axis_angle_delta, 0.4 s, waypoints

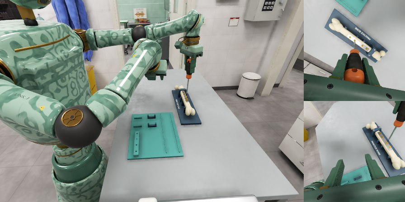R 477 119 1070, 1 71 -71, 100 -1 1, 50. L 632 228 1070, 4 2 -100, -56 83 -1, 33. Base. Camera 572 -495 1345, -15 82 -54, 99 16 -3

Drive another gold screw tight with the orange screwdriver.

right position: 0.0 0.0 0.0
left position: -0.4 0.1 0.0; rotation: -0.02 0.00 1.00 55.2; gripper: 0.0
base: 0.0 0.0 0.0
